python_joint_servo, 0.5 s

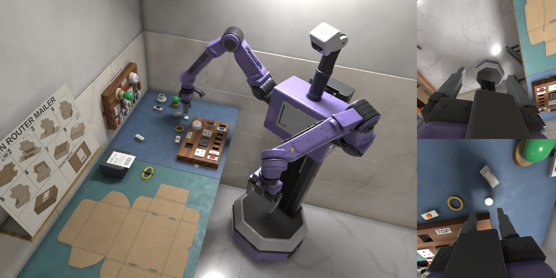R joints 159 28 -56 112 15 -40 3, 264 -594 90, 0 1 -100, -84 -54 0, 48. L joints 148 2 19 81 12 -83 43, 554 141 273, 0 0 -100, 0 -100 0, 94. Torso joints 723. Base. Camera 1171 415 1162, -54 -48 -69, -72 69 7
right.servo_j([2.776, 0.496, -0.979, 1.949, 0.269, -0.695, 0.051])
right.gripper.move(0.048)
left.servo_j([2.584, 0.028, 0.332, 1.405, 0.206, -1.443, 0.759])
left.gripper.move(0.094)
torso.move(0.723)
base.move(0.000, 0.000, 0.000)

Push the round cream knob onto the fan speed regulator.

right.servo_j([2.699, 0.600, -0.951, 1.901, 0.253, -0.600, 0.002])
left.servo_j([2.586, 0.028, 0.332, 1.405, 0.207, -1.445, 0.759])
